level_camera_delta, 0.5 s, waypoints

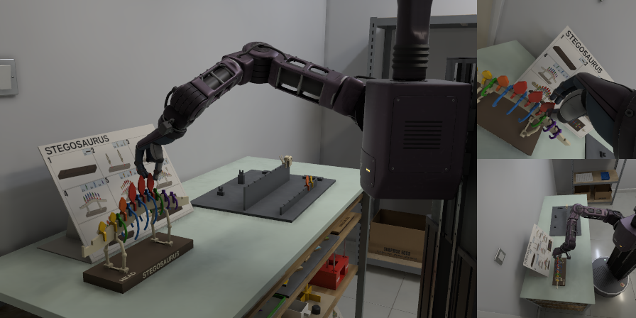R -204 269 1023, -3 100 4, -89 -4 45, 16, tips 13 25 105, 20 54 106, 6 54 106, -8 34 55, -18 33 49. Base. Camera 474, 0 22 98, 100 0 0

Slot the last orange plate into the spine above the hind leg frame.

R521465593499500500501t500499500i500501499m500500500r500500500l501500501 B500500500
